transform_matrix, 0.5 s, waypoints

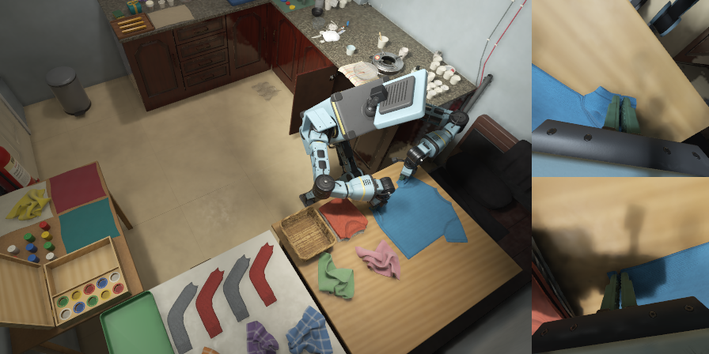R 504 -119 774, 0 0 -100, -5 100 0, 6. L 415 143 775, 0 0 -100, -57 82 0, 6. Base. Camera 1033 -1070 2361, -50 27 -83, 44 90 3
right matrix: -0.999 -0.055 0.000 0.504 -0.055 0.999 0.002 -0.119 0.000 0.002 -1.000 0.774; gripper: 0.006
left matrix: -0.822 -0.570 0.002 0.415 -0.570 0.822 0.003 0.143 -0.004 0.001 -1.000 0.775; gripper: 0.006
base: 0.000 0.000 0.000

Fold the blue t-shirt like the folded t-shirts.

right matrix: -0.998 -0.055 -0.007 0.500 -0.055 0.998 0.008 -0.112 0.006 0.008 -1.000 0.786; gripper: 0.007
left matrix: -0.822 -0.570 -0.001 0.414 -0.570 0.822 0.005 0.140 -0.002 0.005 -1.000 0.791; gripper: 0.007
